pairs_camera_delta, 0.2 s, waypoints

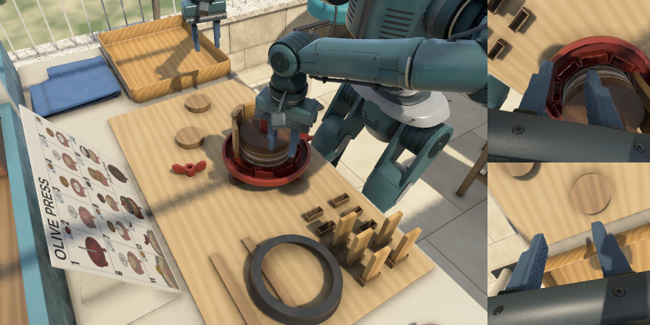R -104 -333 988, 1 70 71, -94 26 -24, 47. L 81 -33 730, 1 70 71, -88 -34 34, 34. Base. Camera 694, -1 -70 -71

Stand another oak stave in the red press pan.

R: position x=+0 y=+0 z=+0 rotation rx=+0.0 ry=+0.0 rz=+0.0 | L: position x=+40 y=+37 z=-20 rotation rx=+0.0 ry=+7.8 rz=+7.3 | base forward=+0 left=+0 turn_left=+0.0
